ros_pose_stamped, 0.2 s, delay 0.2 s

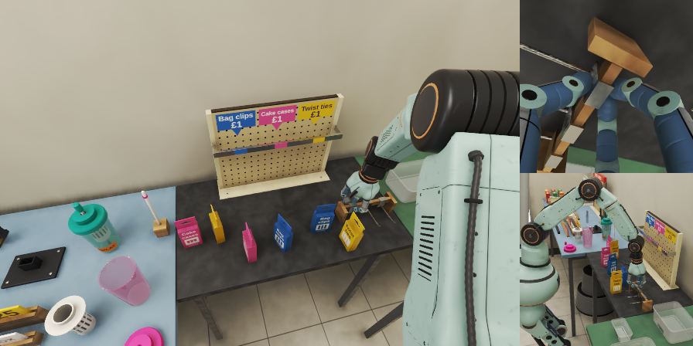R 474 -235 60, 11 0 -99, 99 -1 11, 11, tips 0 -22 149, 8 5 148, -7 5 147. Base. Camera 50 191 739, 67 -16 -72, -24 -97 0
pose: {position: {x: 0.4738, y: -0.2348, z: 0.0603}, orientation: {x: 0.711, y: 0.702, z: 0.037, w: 0.038}}
gripper: {position: 0.0106}
thumb: {thumb_x: 0.0000, thumb_y: -0.0216, thumb_z: 0.1485}
index: {index_x: 0.0078, index_y: 0.0054, index_z: 0.1480}
middle: {middle_x: -0.0071, middle_y: 0.0052, middle_z: 0.1472}
base: {forward: 0.0000, left: 0.0000, turn_left: 0.000}

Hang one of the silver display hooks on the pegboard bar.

pose: {position: {x: 0.4751, y: -0.2342, z: 0.0940}, orientation: {x: 0.711, y: 0.702, z: 0.037, w: 0.039}}
gripper: {position: 0.0000}
thumb: {thumb_x: 0.0000, thumb_y: -0.0072, thumb_z: 0.1428}
index: {index_x: 0.0100, index_y: 0.0001, index_z: 0.1469}
middle: {middle_x: -0.0025, middle_y: -0.0028, middle_z: 0.1433}
